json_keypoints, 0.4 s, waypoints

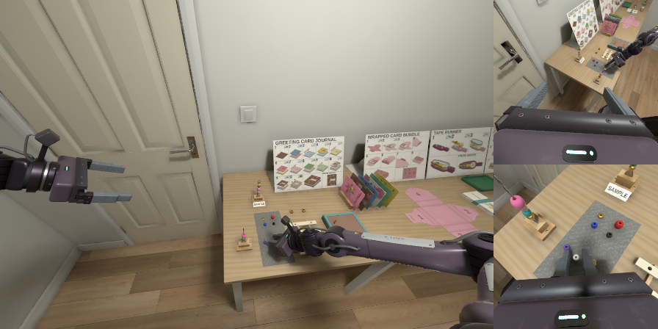R 465 -174 39, 48 41 -77, 65 -76 0, 23. L 497 277 419, 39 -68 -62, -88 -47 -5, 110. Base. Camera 139 -11 735, 77 -11 -63, -14 -99 0
{"right": {"points": [406.7, -224.1, 131.5, 450.8, -158.1, 39.1, 478.5, -190.6, 39.0]}, "left": {"points": [449.4, 357.9, 494.0, 439.1, 246.3, 416.1, 553.9, 307.0, 422.5]}, "base": [0.0, 0.0, 0.000]}

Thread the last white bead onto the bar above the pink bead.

{"right": {"points": [408.4, -222.2, 112.2, 452.5, -156.1, 19.8, 480.3, -188.6, 19.7]}, "left": {"points": [450.0, 357.9, 493.6, 439.8, 246.3, 415.7, 554.6, 307.0, 422.2]}, "base": [0.1, -0.1, 0.000]}
